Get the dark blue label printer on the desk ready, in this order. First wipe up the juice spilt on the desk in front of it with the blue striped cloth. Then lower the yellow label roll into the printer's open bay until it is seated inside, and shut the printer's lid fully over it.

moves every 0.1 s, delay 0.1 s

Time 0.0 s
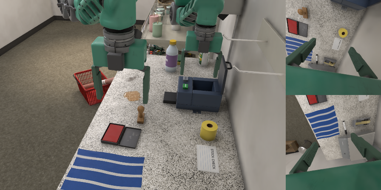C536 R485586363500600500599500483104e449550446 L547605427500600500599500483104e542576515

hold
B498496503
B492485511
B485471521
B479458530
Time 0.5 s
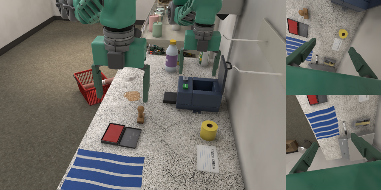C536 R485586365500600500599500485104e447550447 L545605430500600500599500485104e540576517

B476450536
B474447538
B476450536
B480459530
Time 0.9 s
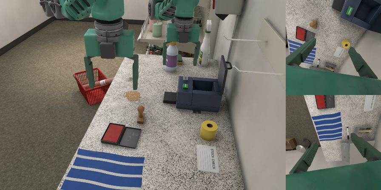C536 R477586379500600500600500495104e433550456 L531605449500600500600500495104e519576534

B486471522
B492487512
B495504510
B492522521
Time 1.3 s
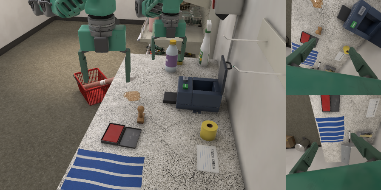C536 R473586386500600500600500501104e423550461 L523605459500600500600500501104e503576545

B486536537
B480544548
B479545550
B482538543
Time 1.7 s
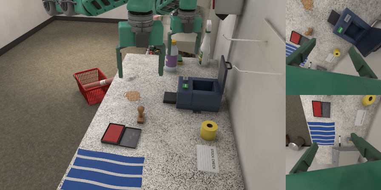C536 R501586395500600500599500512104e439550463 L543605473500600500599500512104e512576554

B489524528
hold
hold
hold
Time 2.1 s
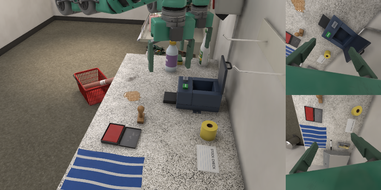C536 R517586403500600500598500519104e455550468 L554605484500600500598500518104e518576564

hold
hold
hold
R489517494500493500500
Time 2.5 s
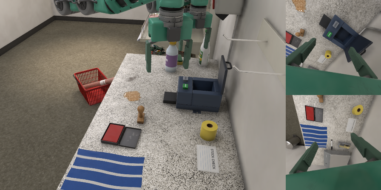C536 R516586402500600500598500518104e454550467 L553605483500600500598500518104e518576564

R477535488500487500500
R470546485500484500500
R471544485500483500500
R471544484500483500500
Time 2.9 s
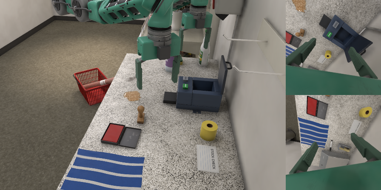C536 R508599397500600500593500536104e449556468 L553605483500600500598500518104e518576564

R472543485500483500500e486515502
R472544484500483500500e486513502
R472545485500483500500
R472543485499482500500
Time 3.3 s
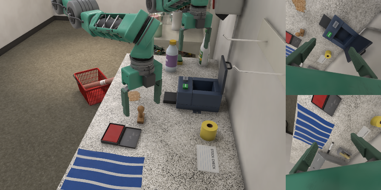C536 R496618391500600501582500557104e443563469 L553605483500600500598500518104e518576564

R472542485499481500495
R472543485499483500500
R473543485500485500489
R472545485500485500500
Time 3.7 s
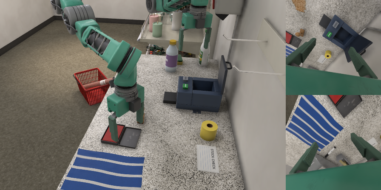C536 R484636385500600500565500576101e439569468 L553605483500600500598500518104e518576564

R473544485499485500489
R473544486499485500500
R473544486500484500492e495503488
R475540486500483500500
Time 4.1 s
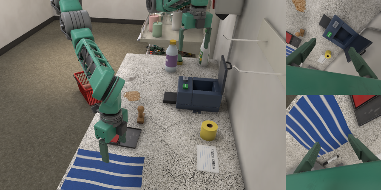C536 R473654379500600500547500588086e436573465 L553605483500600500598500518104e518576564

R478536488499484500500
R484532491499489500500
R489530494
R495525496499499500500
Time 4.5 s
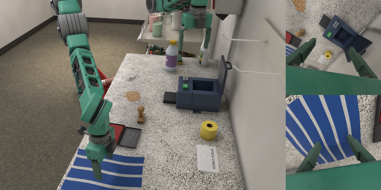C536 R465669375500600501529499596080e435573459 L553605483500600500598500518104e518576564

R498523499
R500519501
R500514500
R500509500
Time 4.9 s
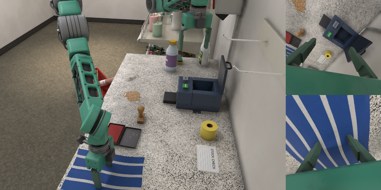C536 R464677374500600500529500596080e436574455 L553605483500600500598500518104e518576564

hold
hold
hold
R499506504500500500490
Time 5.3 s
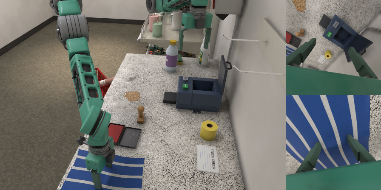C536 R464677373500600500529500596079e436573454 L553605483500600500598500518104e518576564

R499504504500500500490
R499504504500500500490
R499505504
R499506504
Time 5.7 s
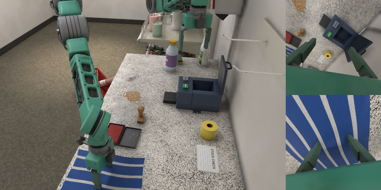C536 R464677373501600500528500596078e436574455 L553605483500600500598500518104e518576564

R499506503500500501490
R499506502500500501490
R499508502500500500490
R499509503500500500490
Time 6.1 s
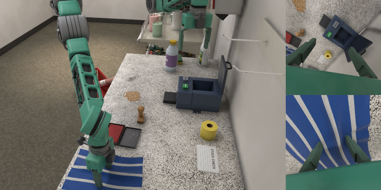C536 R464678373500600500528500596068e436574454 L553605483500600500598500518104e518576564

R499509504500500500490
R499510505500500501490
R499511505500500501490
R499511505500500500490
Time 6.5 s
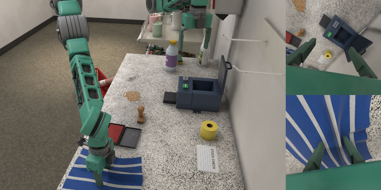C536 R464678373500600500528500596053e436573454 L553605483500600500598500518104e518576564

R498510505500500500490
R498509505500500500490
R498508505500500501490
R498507505500500501490
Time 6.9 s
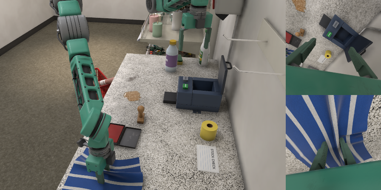C536 R464679373501600500528500596034e436574453 L553605483500600500598500518104e518576564

R499506504500500500490
R499505503500500500490
R499505503500500500490
R499504502500500500492
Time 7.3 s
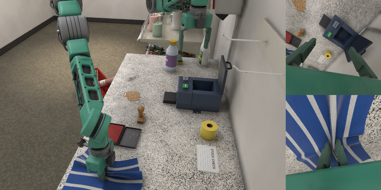C536 R464680374500600500528500596013e436574454 L553605483500600500598500518104e518576564

R499503502500500500494
hold
hold
hold
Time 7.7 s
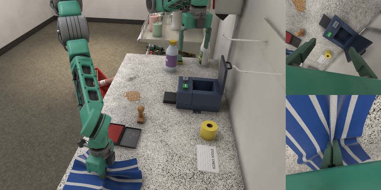C536 R464681374500600499528500596003e436574454 L553605483500600500598500518104e518576564

hold
hold
hold
hold
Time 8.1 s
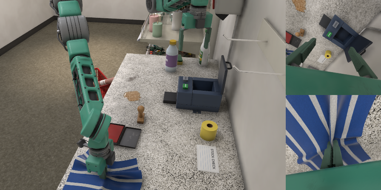C536 R464681374500600499528501596003e436574454 L553605483500600500598500518104e518576564

hold
hold
hold
hold
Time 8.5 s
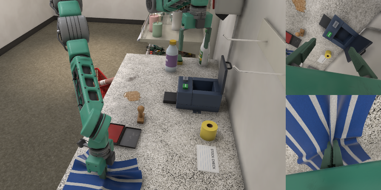C536 R464681374500600499528501596003e436574454 L553605483500600500598500518104e518576564

hold
hold
hold
hold
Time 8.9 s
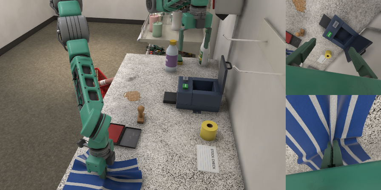C536 R464681374500600499528501596003e436574454 L553605483500600500598500518104e518576564

hold
hold
hold
hold
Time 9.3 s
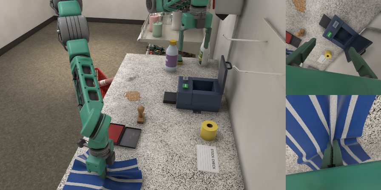C536 R464681374500600499528501596003e436574454 L553605483500600500598500518104e518576564

hold
hold
hold
hold
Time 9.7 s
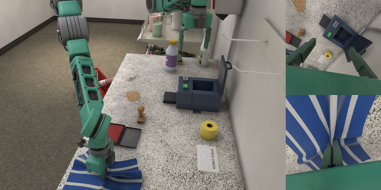C536 R464681374500600499528501596003e436574454 L553605483500600500598500518104e518576564

hold
hold
hold
hold
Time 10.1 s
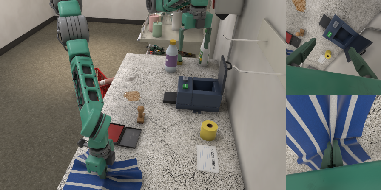C536 R464681374500600499528501596003e436574454 L553605483500600500598500518104e518576564

hold
hold
hold
hold
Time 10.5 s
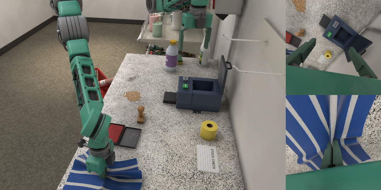C536 R464681374500600499528501596003e436574454 L553605483500600500598500518104e518576564

hold
hold
hold
hold
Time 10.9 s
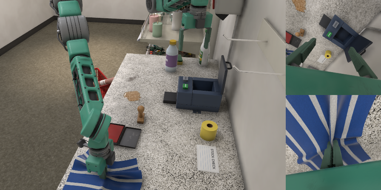C536 R464681374500600499528501596003e436574454 L553605483500600500598500518104e518576564

hold
hold
hold
hold
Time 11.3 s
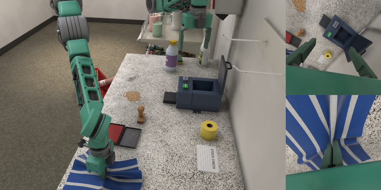C536 R464681374500600499528501596003e436574454 L553605483500600500598500518104e518576564

R500499502
R500487503
R500473503
R501462505500499500500
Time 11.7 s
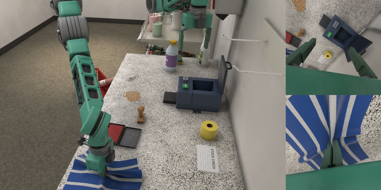C536 R464677374500600499528500596003e436575455 L553605483500600500598500518104e518576564

R502459510501497501500
R503453514501495501500
R503448516500494500500
R502446516500494500500
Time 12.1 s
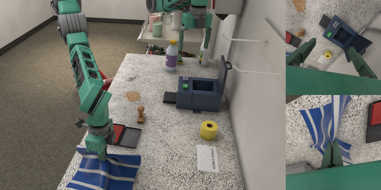C536 R465659379500600499523501597003e433575464 L553605483500600500598500518104e518576564

R502447517501494500500
R503446516501494500500
R504447519501494500500
R505450525501494501500
